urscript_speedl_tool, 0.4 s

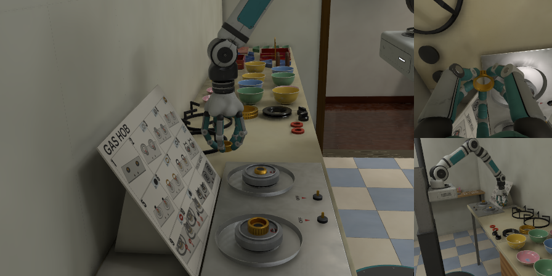R 30 442 1118, -1 100 0, 37 0 -93, 36, tips 0 -24 146, 24 -8 147, 17 22 147, -17 21 147, -23 -8 147. Base. Camera 521, -2 35 94, 100 4 0

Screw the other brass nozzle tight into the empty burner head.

speedl(in_tool([0.068, 0.219, 0.004, -0.01, 0.00, -1.22]), a=5)
rq_move(220)
set_thumb([0.000, 0.000, 0.000])
set_index([0.000, 0.000, 0.000])
set_middle([0.000, 0.000, 0.000])
set_ring([0.000, 0.000, 0.000])
set_little([0.000, 0.000, 0.000])
set_base([0.000, 0.000, 0.000])
